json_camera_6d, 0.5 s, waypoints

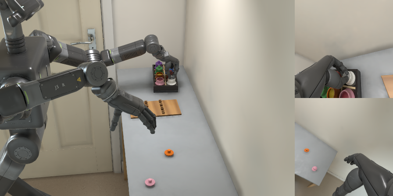R -46 87 1160, 1 84 54, 100 -5 6, 96, tips 15 -12 123, 21 106 124, 4 106 125, -13 107 122, -28 104 102. L 124 -113 1959, 3 87 50, -86 28 -43, 3, tips 15 -37 124, 23 -52 125, 5 -58 124, -10 -43 56, -22 -42 51. Base. Camera 1030, -1 -85 -53
{"right": {"position": [-0.046, 0.087, 1.160], "rotation": [-0.074, -0.534, 0.842, 0.997, -0.048, 0.057], "gripper": 0.096, "thumb": [0.015, -0.012, 0.123], "index": [0.021, 0.106, 0.124], "middle": [0.004, 0.106, 0.125], "ring": [-0.013, 0.107, 0.122], "little": [-0.028, 0.104, 0.102]}, "left": {"position": [0.124, -0.113, 1.959], "rotation": [0.516, 0.415, -0.749, -0.856, 0.280, -0.434], "gripper": 0.003, "thumb": [0.015, -0.037, 0.124], "index": [0.023, -0.052, 0.125], "middle": [0.005, -0.058, 0.124], "ring": [-0.010, -0.043, 0.056], "little": [-0.022, -0.042, 0.051]}, "base": [0.000, 0.000, 0.000]}

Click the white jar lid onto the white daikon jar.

{"right": {"position": [-0.043, 0.086, 1.162], "rotation": [-0.074, -0.532, 0.843, 0.997, -0.046, 0.058], "gripper": 0.096, "thumb": [0.015, -0.012, 0.123], "index": [0.021, 0.106, 0.124], "middle": [0.004, 0.106, 0.125], "ring": [-0.013, 0.107, 0.122], "little": [-0.028, 0.104, 0.102]}, "left": {"position": [0.122, -0.100, 1.966], "rotation": [0.516, 0.422, -0.745, -0.857, 0.261, -0.445], "gripper": 0.000, "thumb": [0.016, -0.047, 0.121], "index": [0.022, -0.049, 0.124], "middle": [0.005, -0.054, 0.123], "ring": [-0.010, -0.043, 0.056], "little": [-0.021, -0.041, 0.051]}, "base": [0.000, 0.000, 0.000]}
